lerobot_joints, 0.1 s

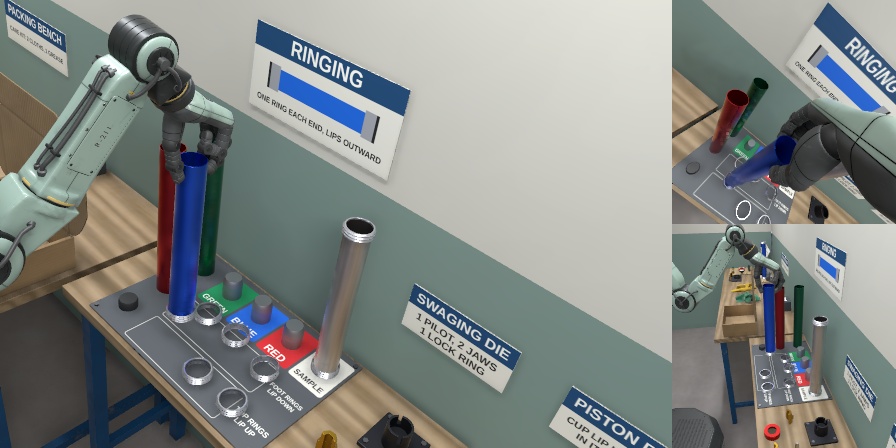R joints -1 22 122 10 -108 -9, 609 57 397, 0 0 -100, 96 28 0, 42, tips 19 25 148, 31 87 150, 7 86 150, -13 51 67. Torso joints 790. Camera 150 -728 918, 61 57 -55, 76 -63 18
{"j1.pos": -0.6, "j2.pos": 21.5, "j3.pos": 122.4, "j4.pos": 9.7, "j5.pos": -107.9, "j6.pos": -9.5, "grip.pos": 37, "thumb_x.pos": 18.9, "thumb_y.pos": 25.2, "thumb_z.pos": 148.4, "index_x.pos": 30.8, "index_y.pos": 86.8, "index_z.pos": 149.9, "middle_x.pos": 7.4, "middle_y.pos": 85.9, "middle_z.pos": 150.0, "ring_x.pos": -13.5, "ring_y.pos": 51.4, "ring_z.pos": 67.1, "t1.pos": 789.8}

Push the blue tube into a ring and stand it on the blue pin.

{"j1.pos": -1.8, "j2.pos": 25.7, "j3.pos": 115.8, "j4.pos": 3.3, "j5.pos": -104.7, "j6.pos": -3.4, "grip.pos": 24, "thumb_x.pos": 21.0, "thumb_y.pos": 56.2, "thumb_z.pos": 139.4, "index_x.pos": 28.7, "index_y.pos": 69.4, "index_z.pos": 145.8, "middle_x.pos": 7.4, "middle_y.pos": 70.8, "middle_z.pos": 145.4, "ring_x.pos": -13.4, "ring_y.pos": 50.6, "ring_z.pos": 67.7, "t1.pos": 789.9}
